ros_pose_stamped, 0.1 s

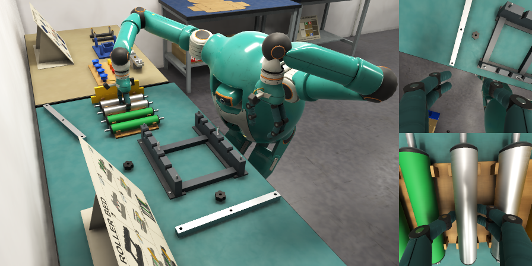R 427 -335 33, 0 0 -100, -25 -97 0, 31, tips 0 -23 145, 12 25 146, -12 25 146. L 353 348 249, 0 0 -100, 0 -100 0, 59, tips 0 42 146, 12 -34 147, -12 -34 147. Base. Camera 1018 825 765, -55 -62 -56, -76 65 2
right_pose: {position: {x: 0.4268, y: -0.3355, z: 0.0327}, orientation: {x: 0.992, y: -0.127, z: -0.001, w: 0.000}}
right_gripper: {position: 0.0308}
right_thumb: {thumb_x: 0.0000, thumb_y: -0.0225, thumb_z: 0.1448}
right_index: {index_x: 0.0115, index_y: 0.0255, index_z: 0.1462}
right_middle: {middle_x: -0.0115, middle_y: 0.0252, middle_z: 0.1463}
left_pose: {position: {x: 0.3526, y: 0.3480, z: 0.2490}, orientation: {x: 1.000, y: 0.000, z: 0.000, w: 0.002}}
left_gripper: {position: 0.0587}
left_thumb: {thumb_x: 0.0000, thumb_y: 0.0422, thumb_z: 0.1458}
left_index: {index_x: 0.0115, index_y: -0.0336, index_z: 0.1467}
left_middle: {middle_x: -0.0115, middle_y: -0.0336, middle_z: 0.1467}
base: {forward: 0.0000, left: 0.0000, turn_left: 0.000}

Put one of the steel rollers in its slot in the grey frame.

right_pose: {position: {x: 0.4265, y: -0.3291, z: 0.0527}, orientation: {x: 0.992, y: -0.126, z: 0.000, w: 0.001}}
right_gripper: {position: 0.0158}
right_thumb: {thumb_x: 0.0000, thumb_y: 0.0065, thumb_z: 0.1304}
right_index: {index_x: 0.0115, index_y: 0.0005, index_z: 0.1366}
right_middle: {middle_x: -0.0115, middle_y: 0.0002, middle_z: 0.1367}
left_pose: {position: {x: 0.3496, y: 0.3694, z: 0.2360}, orientation: {x: 1.000, y: 0.000, z: 0.000, w: 0.000}}
left_gripper: {position: 0.0520}
left_thumb: {thumb_x: 0.0000, thumb_y: 0.0402, thumb_z: 0.1458}
left_index: {index_x: 0.0115, index_y: -0.0311, index_z: 0.1467}
left_middle: {middle_x: -0.0115, middle_y: -0.0311, middle_z: 0.1467}
base: {forward: 0.0002, left: -0.0001, turn_left: 0.000}
